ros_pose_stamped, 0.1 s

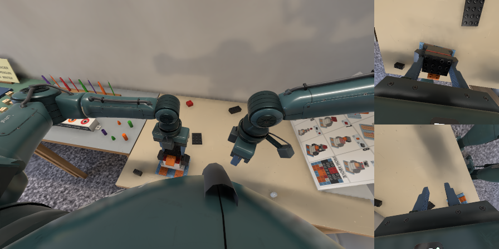R 341 -109 150, 1 0 -100, -94 33 -1, 39. L 357 109 100, 0 1 -100, -5 -100 -1, 63. Base. Head 10 50. Camera 104 13 561, 64 11 -76, 17 -99 0
right_pose: {position: {x: 0.3412, y: -0.1092, z: 0.1505}, orientation: {x: -0.578, y: 0.816, z: -0.002, w: 0.003}}
right_gripper: {position: 0.0386}
left_pose: {position: {x: 0.3573, y: 0.1091, z: 0.0997}, orientation: {x: -1.000, y: 0.026, z: -0.002, w: 0.003}}
left_gripper: {position: 0.0626}
base: {forward: 0.0000, left: 0.0000, turn_left: 0.000}
head: {pan: 0.172, tilt: 0.871}

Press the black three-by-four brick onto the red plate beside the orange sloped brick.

right_pose: {position: {x: 0.3421, y: -0.1091, z: 0.1505}, orientation: {x: -0.578, y: 0.816, z: -0.001, w: 0.002}}
left_pose: {position: {x: 0.3573, y: 0.1091, z: 0.0987}, orientation: {x: -1.000, y: 0.026, z: -0.002, w: 0.003}}
left_gripper: {position: 0.0776}
base: {forward: -0.0001, left: 0.0000, turn_left: 0.000}
